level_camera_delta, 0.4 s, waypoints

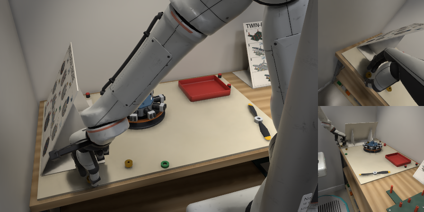R -208 591 602, 0 100 0, -54 0 84, 34, tips 21 39 177, 34 94 178, 9 94 178, -14 57 94, -30 55 85. Base. Camera 628, -1 52 86, 100 2 0

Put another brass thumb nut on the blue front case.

R500505500500500500501t500500500i500500500m501500500l500501500 B500500500
